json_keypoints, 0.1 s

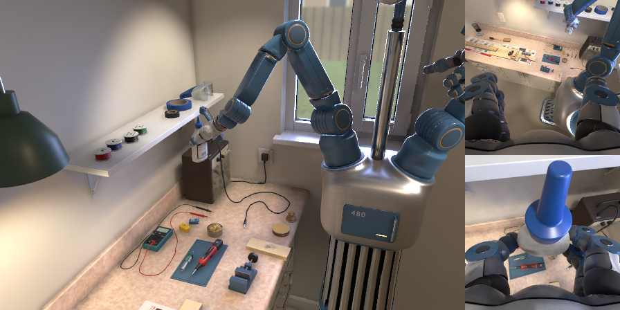R 206 -626 501, -18 -76 -63, -97 24 0, 58, tips 0 -40 116, 16 41 117, -15 40 117. L 284 110 788, 19 -82 -55, -96 -28 9, 115, tips 0 72 116, 15 -71 117, -15 -71 117. Camera 1314 -53 1001, -84 -34 -42, -36 93 -3
{"right": {"points": [228.2, -535.0, 576.0, 244.0, -635.1, 500.8, 168.2, -616.3, 500.5], "thumb": [0.0, -40.4, 115.6], "index": [15.6, 40.6, 117.1], "middle": [-15.1, 39.9, 117.4]}, "left": {"points": [261.5, 207.5, 853.9, 219.3, 91.0, 794.2, 348.2, 128.1, 782.5], "thumb": [0.0, 72.0, 115.6], "index": [15.2, -70.7, 117.3], "middle": [-15.2, -70.7, 117.3]}}

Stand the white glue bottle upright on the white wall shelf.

{"right": {"points": [220.2, -540.5, 628.6, 228.3, -638.9, 553.5, 166.9, -623.5, 553.3], "thumb": [0.0, -29.2, 112.8], "index": [15.4, 30.7, 115.4], "middle": [-13.8, 31.0, 116.0]}, "left": {"points": [260.9, 208.0, 854.0, 218.8, 91.5, 794.2, 347.6, 128.6, 782.6]}}
